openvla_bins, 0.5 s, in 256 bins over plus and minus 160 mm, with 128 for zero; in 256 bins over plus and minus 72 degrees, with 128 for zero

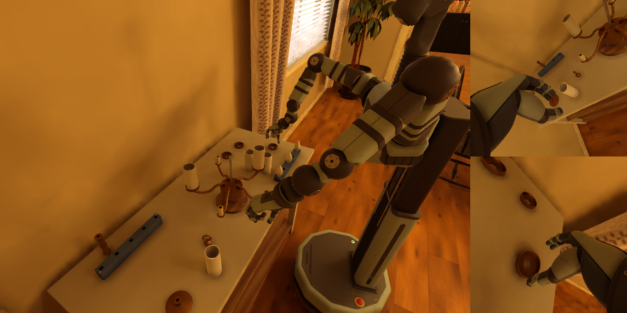R 225 -104 1462, 3 80 60, -70 -42 58, 70, tips 12 -3 105, 20 80 105, 5 81 105, -8 34 55. L 77 174 686, 3 80 59, 96 14 -24, 25, tips 12 -20 104, 20 -58 105, 6 -58 105, -8 -34 55. Base. Camera 1642, -2 -80 -60

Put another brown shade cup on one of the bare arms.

129 149 143 128 128 128 223 128 128 128 128 128 128 128 128 128 128 128 128 128 128 128 128 128 128 81 128 128 128 128 128 128 128 128 128 128 128 128 128 128 128
